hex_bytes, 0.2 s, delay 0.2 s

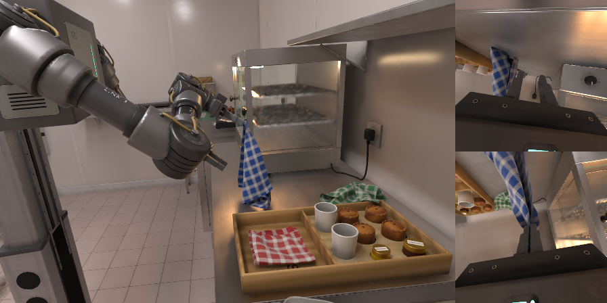R 27 182 894, 80 58 17, -21 0 98, 2. L -43 362 979, 79 59 -20, 24 0 97, 31. Base. Camera 456, -2 30 95, 100 7 0

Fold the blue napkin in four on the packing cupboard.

800800800800800800FA87F170E8CF7D57FE7D9B7D800800800
